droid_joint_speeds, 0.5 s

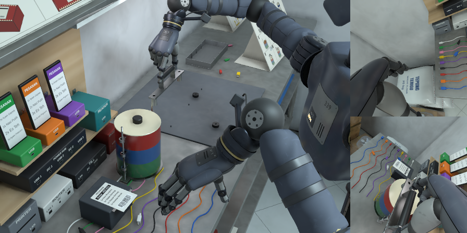R joints 111 77 -98 101 118 -71 -35, 486 -337 327, 0 0 -100, 52 85 -1, 62, tips 16 -6 124, 15 97 125, 7 45 63, -10 43 56, -22 42 51. L joints 75 61 -42 124 71 -102 50, 475 270 374, 0 0 -100, -100 0 0, 96, tips 15 12 123, 21 -106 124, 4 -106 125, -13 -107 122, -28 -104 102. Torso joints 786. Base. Camera 575 861 973, -8 -82 -56, -100 8 2

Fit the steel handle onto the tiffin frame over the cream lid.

[-0.17, -0.56, 0.05, -0.43, -0.04, 0.17, 0.10, 0.51, 0.000, 0.000, 0.000, 0.000, 0.000, 0.000, 0.000, 0.000, 0.000, 0.000, 0.000, 0.000, 0.000, 0.000, 0.000, 0.00, 0.00, 0.00, 0.01, 0.00, 0.00, 0.00, 0.00, 0.000, 0.000, 0.000, 0.000, 0.000, 0.000, 0.000, 0.000, 0.000, 0.000, 0.000, 0.000, 0.000, 0.000, 0.000, 0.000, 0.000, 0.000, 0.000]
